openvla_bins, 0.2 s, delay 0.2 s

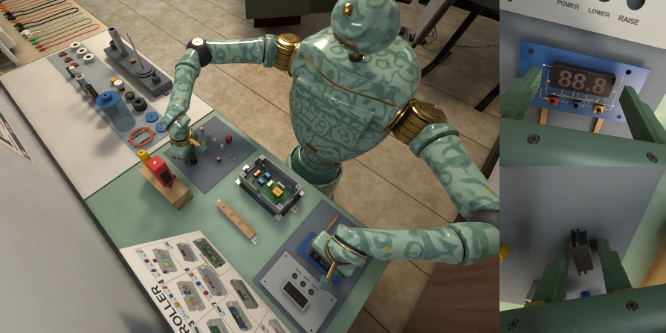R -225 -29 857, -1 50 86, -29 82 -49, 33. L 217 274 664, 0 51 86, -71 -60 36, 86. Base. Camera 1616, 0 -51 -86

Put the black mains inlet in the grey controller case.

128 128 128 128 128 128 0 128 128 128 128 128 128 199 128 128 128
